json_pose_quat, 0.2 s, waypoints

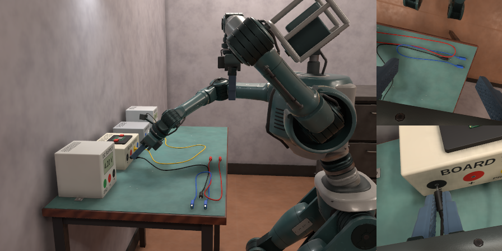R 656 -136 832, 70 1 -71, 0 -100 -1, 11. L 282 61 1112, 0 0 -100, 0 100 0, 110. Base. Camera 284 1184 1280, 12 -96 -24, -99 -12 -1
{"right": {"position": [0.656, -0.136, 0.832], "rotation": [0.003, -0.925, 0.000, -0.379], "gripper": 0.011}, "left": {"position": [0.282, 0.061, 1.112], "rotation": [0.001, 0.000, 1.000, -0.001], "gripper": 0.110}, "base": [0.000, 0.000, 0.000]}

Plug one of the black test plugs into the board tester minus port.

{"right": {"position": [0.665, -0.134, 0.834], "rotation": [0.004, -0.923, 0.000, -0.385], "gripper": 0.000}}
